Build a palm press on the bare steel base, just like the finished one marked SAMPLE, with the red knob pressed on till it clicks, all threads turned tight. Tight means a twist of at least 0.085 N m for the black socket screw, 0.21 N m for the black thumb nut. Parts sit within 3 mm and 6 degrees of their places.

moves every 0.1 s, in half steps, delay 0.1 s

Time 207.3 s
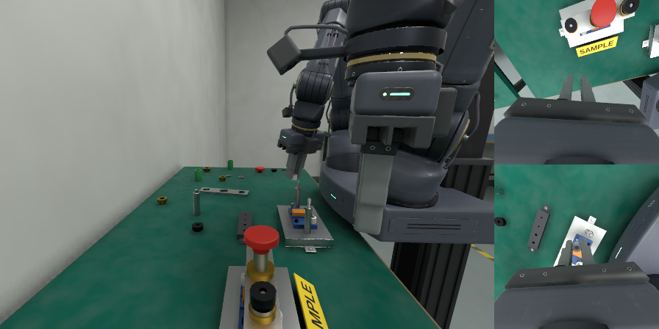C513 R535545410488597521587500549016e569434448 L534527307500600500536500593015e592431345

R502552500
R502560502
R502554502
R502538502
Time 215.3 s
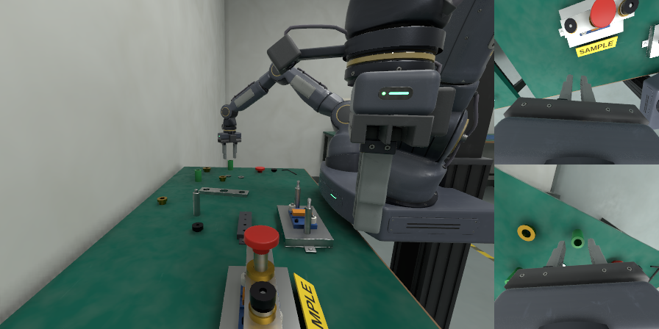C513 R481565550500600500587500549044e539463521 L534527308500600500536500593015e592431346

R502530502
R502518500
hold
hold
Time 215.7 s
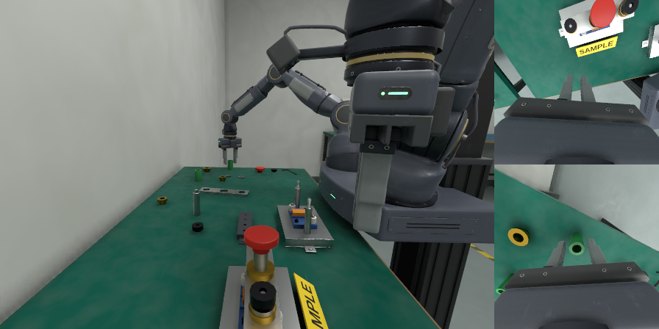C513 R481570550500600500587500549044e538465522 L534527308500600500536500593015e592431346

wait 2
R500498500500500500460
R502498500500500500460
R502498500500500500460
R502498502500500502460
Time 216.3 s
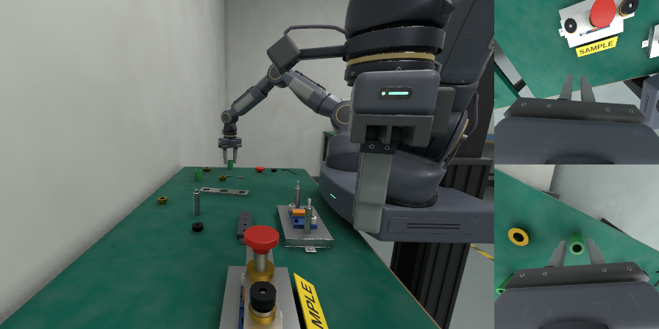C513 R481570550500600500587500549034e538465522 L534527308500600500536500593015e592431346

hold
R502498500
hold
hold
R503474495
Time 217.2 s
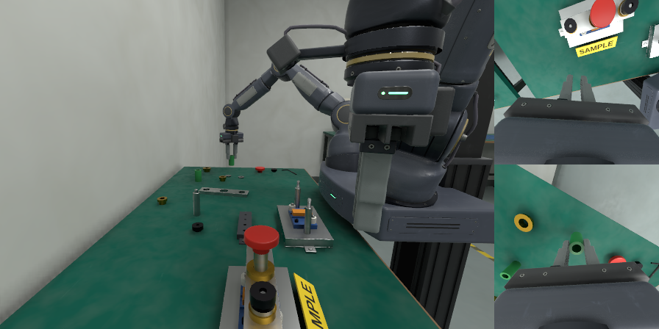C513 R484562543499600500585500553027e542458520 L534527308500600500536500593015e592431346

R547474400500486500500
R549476398500486498500
R549476400500486498500
R549476398500484500500
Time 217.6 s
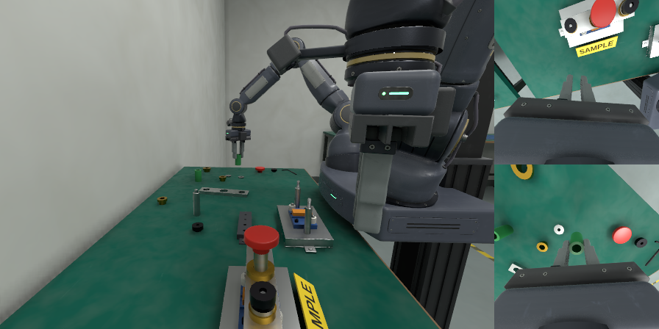C513 R494556522500600501579500561027e550446511 L534527308500600500536500593015e592431346

R549476398498484500500
R549476398498486498500e537470477
R551476398500486498500e535474478
R549476398500484500500
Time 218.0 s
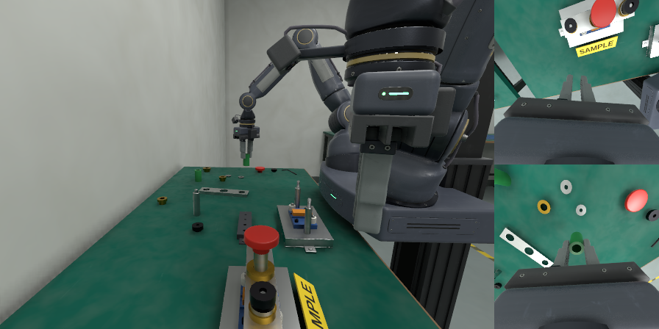C513 R505551498499600501571500571027e560436503 L534527307500600500536500593015e592431346

R549478398498484500500
R547478400498486498500
R547476400500486498500
R549476398500484500500
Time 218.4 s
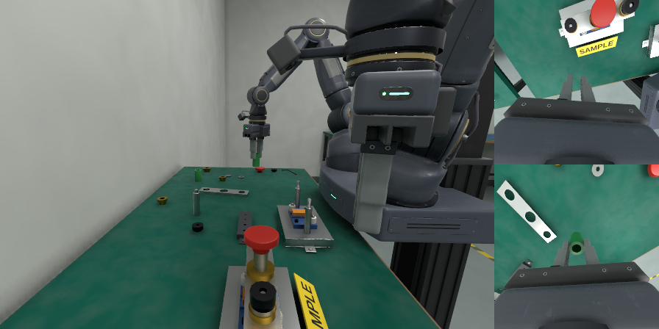C513 R513547478500600500564500577027e564433499 L534527307500600500536500593015e592431346

R551478398500484500500
R549478400498486498500
R547476400498486498500
R549476400500486500500
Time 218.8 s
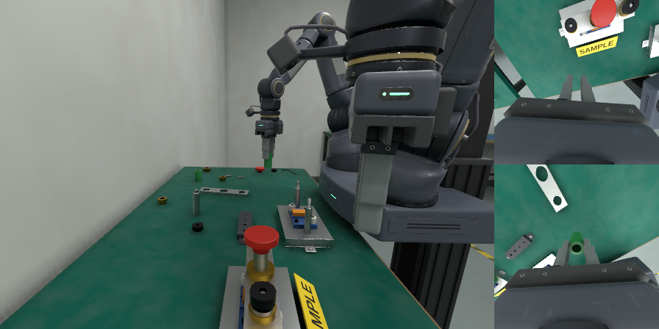C513 R523542456500600500555500584027e568430493 L534527307500600500536500593015e592431346

R549476398500484500500
R547478400498484498500
R547478400498486498500
R550480402498486500500
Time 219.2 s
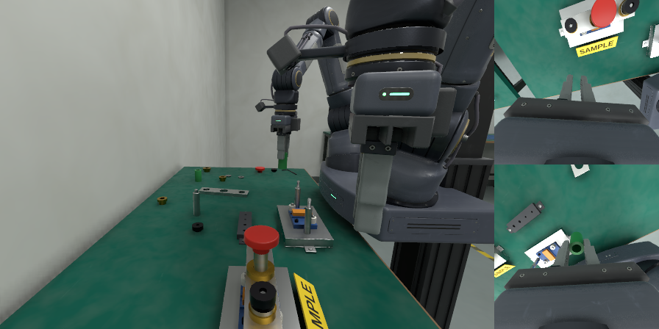C513 R533537434500600500545500590027e568429485 L534527307500600500536500593015e592431345

R546488406498486500500
R532510438500490500500
R517530469
R507524493
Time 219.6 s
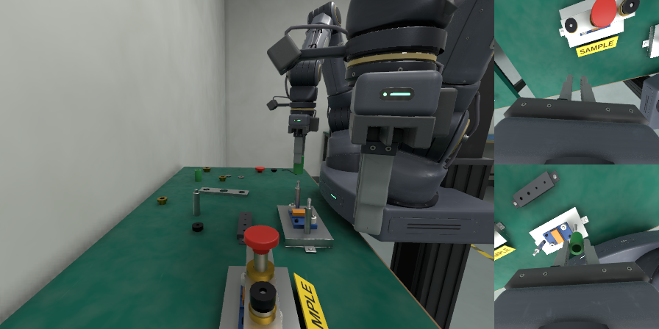C513 R541537417500600501537499593027e566430474 L534527307500600500536500593015e592431345

R502510502
hold
hold
hold
hold
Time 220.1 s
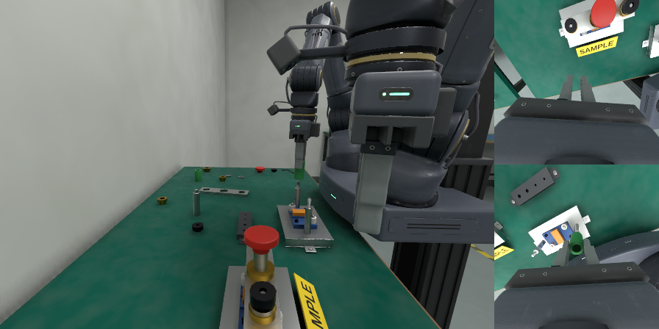C513 R541540417500600500537500593027e565430472 L534527307500600500536500593015e592431345

hold
R501498504
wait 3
R502500502
R502506502
R502510502
R502510502
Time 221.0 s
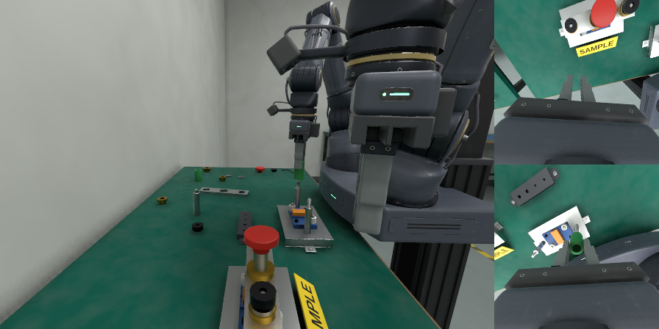C513 R541541417500600500537500593027e564431471 L534527307500600500536500593015e592431345

R502510502
R503510504
R502510502
R502510502
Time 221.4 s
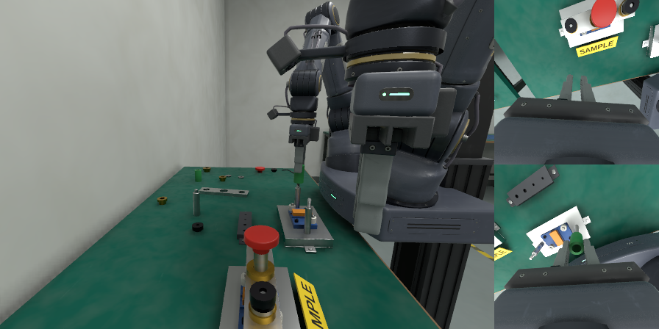C513 R541543417500600501537500593027e563431470 L534527307500600500536500593015e592431345

R502510502
R502508502
R502508502
R502510502
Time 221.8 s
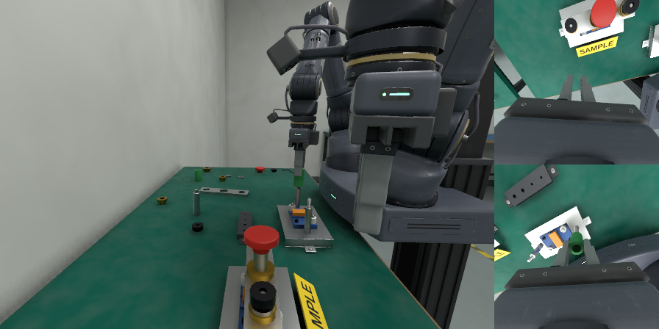C513 R541545417500600501537500593027e562432468 L534527307500600500536500593015e592431345

R503510504
R503510504
R500510502
R500510502
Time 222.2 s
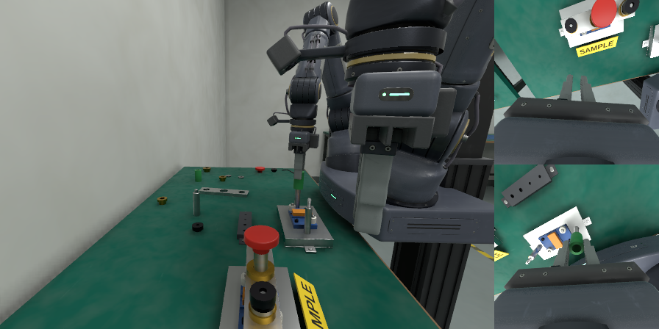C513 R541548417500600500537500593027e562432467 L534527307500600500536500593015e592431345

R502510502
R503510504
R502510502
R500510502
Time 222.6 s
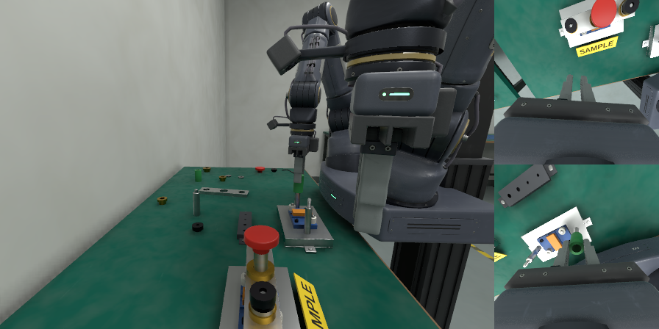C513 R541550417500600500537500593027e560433465 L534527307500600500536500593015e592431346

R502510502
R502510502
R502510502
R502510502
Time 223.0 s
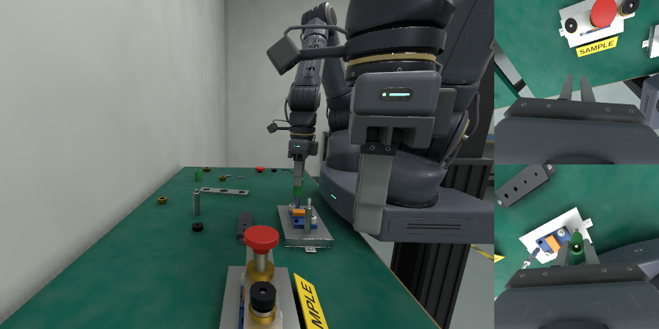C513 R541553417500600501537500593027e559434464 L534527307500600500536500593015e592431345

R502510502
R500510502
R500510502
R502510502
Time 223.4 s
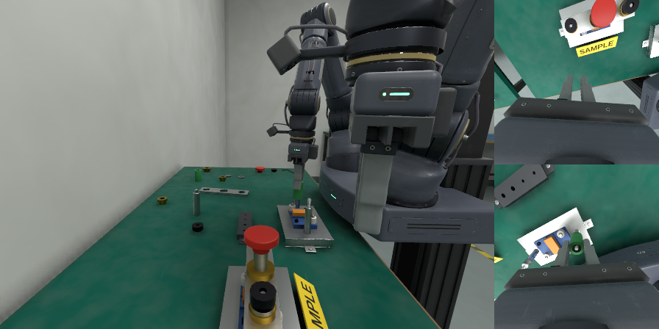C513 R541555417500600500537500593027e558435462 L534527307500600500536500593015e592431346

R502510502
R502510502
R502510502
R500510502
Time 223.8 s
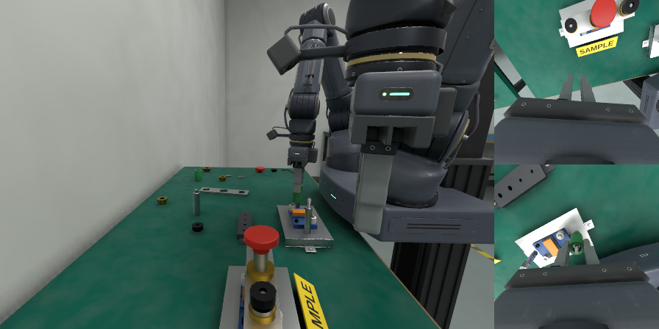C513 R541558417500600500537500593027e557436460 L534527307500600500536500593015e592431346

R500510502
R502510502
R502510502
R502510502
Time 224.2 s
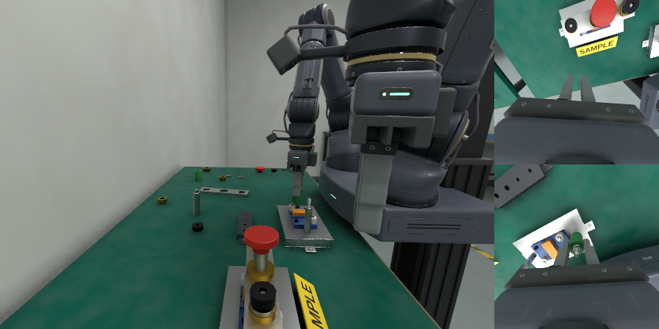C513 R541560417500600500537500593027e556437459 L534527307500600500536500593015e592431346

R502510502
R502510502
R502510502
R502510502
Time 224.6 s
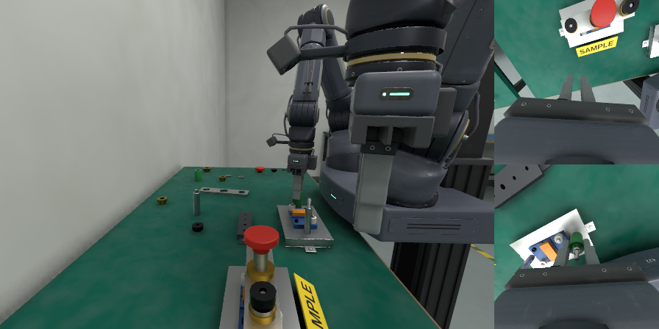C513 R541563417500600500537500593027e555438456 L534527307500600500536500593015e592431346

R501506504
R502498502
hold
hold
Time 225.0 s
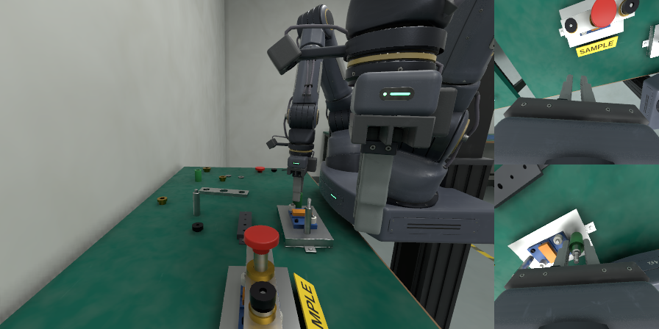C513 R541564417500600500537500593027e555438456 L534527307500600500536500593015e592431346

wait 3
R500498502500500500517
hold
hold
R502500502
hold
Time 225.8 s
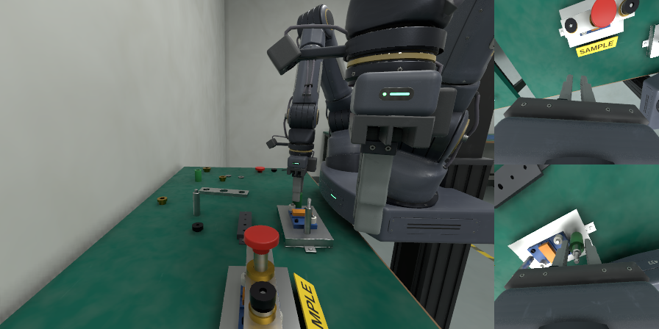C513 R541564417500600501537500593038e555438456 L534527307500600500536500593015e592431346

hold
hold
R502486502
R502464502
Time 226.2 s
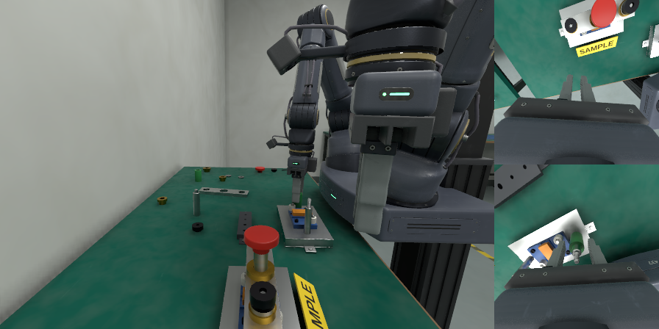C513 R541564417500600501537499593044e555439456 L534527307500600500536500593015e592431346

R503446504
R503436504
R495434507
R484434515
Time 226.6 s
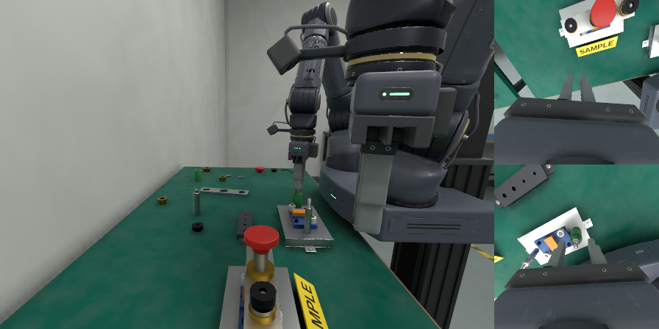C513 R541552417500600500537500593044e559434463 L534527307500600500536500593015e592431346

R464454535
R439484557500498500500
R423506572
R418510575
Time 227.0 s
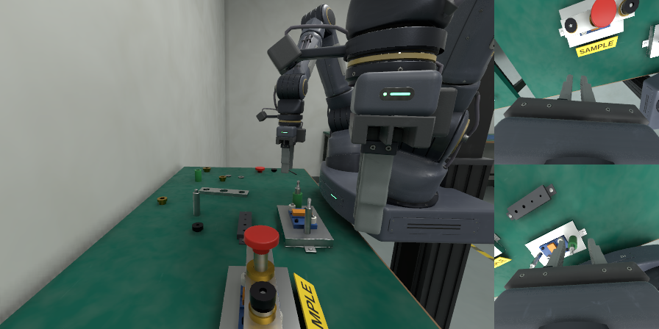C513 R531545426500600500536500593044e561432473 L534527307500600500536500593015e592431345

R418510575500498500500
R418510577
R420510575
R420510575500498502500
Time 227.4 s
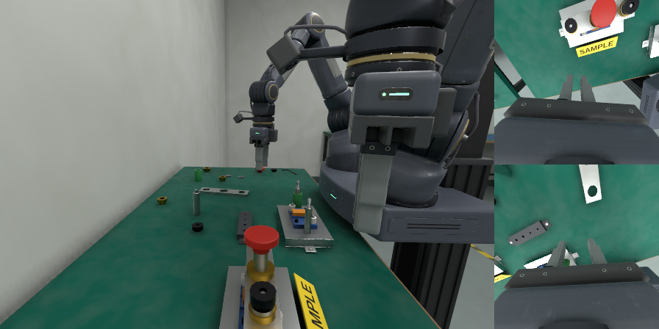C513 R511548444500600500535500594044e553436483 L534527307500600500536500593015e592431345

R421508573
R418510577
R420510575
R416510576500498500500
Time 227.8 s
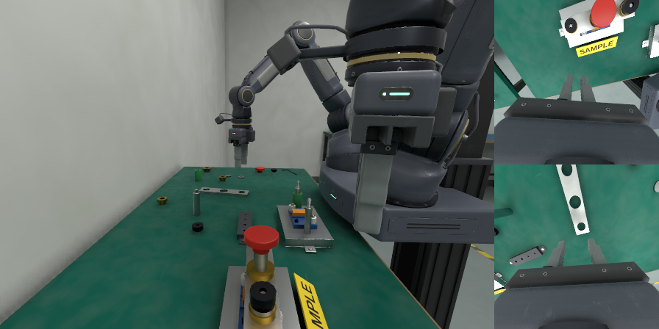C513 R494550460500600500534500594044e547441489 L534527307500600500536500593015e592431346

R418510575
R420510575
R418508575500498502500
R418508575e459550530
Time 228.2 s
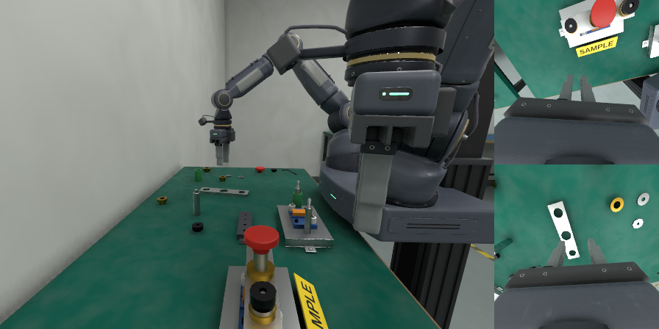C513 R478552474501600500533500594044e540447494 L534527307500600500536500593015e592431346

R420510575
R418510575
R421512571500498502500
R421516571
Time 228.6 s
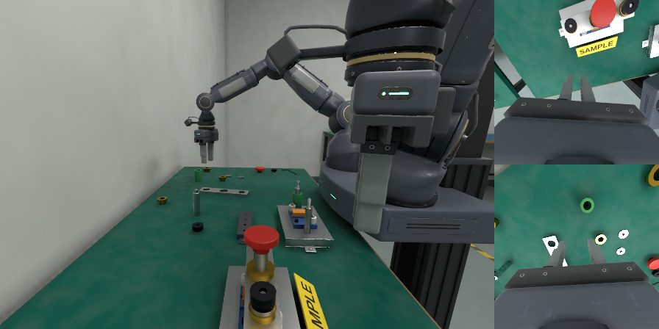C513 R461554490500600500532500595044e531458499 L534527307500600500536500593015e592431346

R441526555
R467536532
R488530510
R496514503
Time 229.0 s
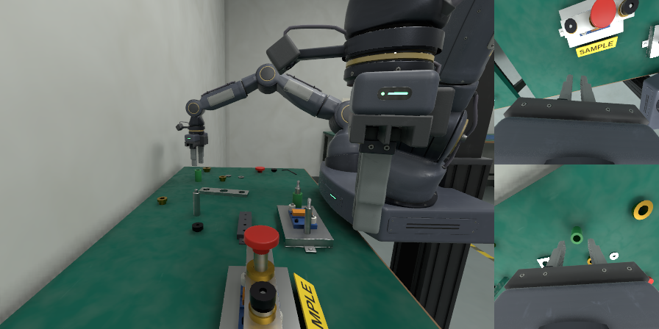C513 R450561500500600500532500595044e523473501 L534527308500600500536500593015e592431346

hold
hold
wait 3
R502498500
hold
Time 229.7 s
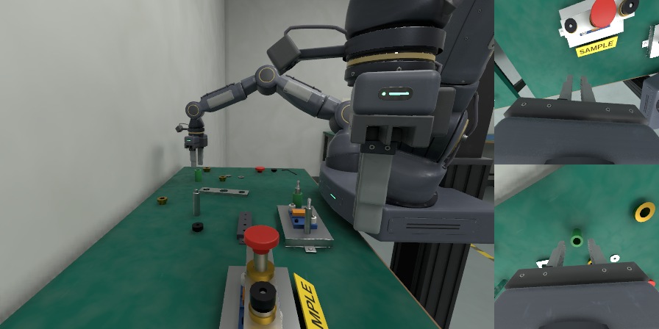C513 R450561500500600500532500595044e523473501 L534527307500600500536500593015e592431346

hold
R504500499
R504516499
R504532499
R504538501
R504534501
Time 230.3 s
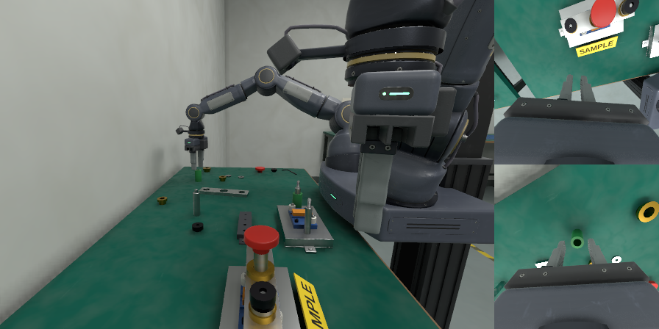C513 R450565500500600500532500595044e522474501 L534527307500600500536500593015e592431346

R502520502
hold
R502498500
hold
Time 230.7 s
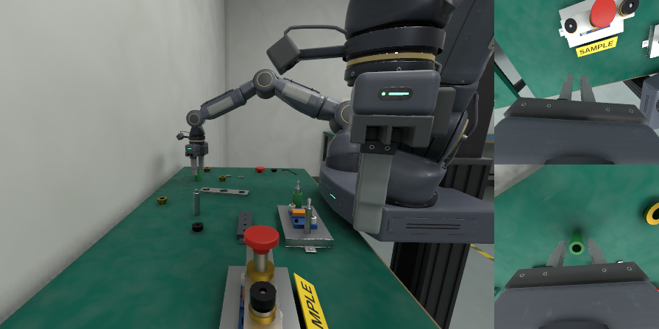C513 R450570500500600500532500595044e521477501 L534527307500600500536500593015e592431346

R502498500500500500460
R502498500500500500460
R502498500500498500460
R502498502500498500460
hold
